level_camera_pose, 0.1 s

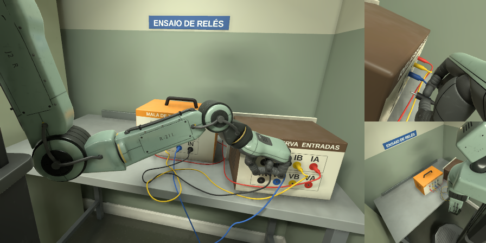R 264 316 515, 27 94 20, 96 -24 -17, 0, tips 23 43 128, 25 66 131, 8 54 74, -14 52 66. Base. Camera 1271, 1 31 95, 100 -4 0
R566579379527594520596476483000t500500500i500500500m500500500r500500500 B500500500

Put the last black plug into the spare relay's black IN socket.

R566578383527595519596476486000t501511495i502490494
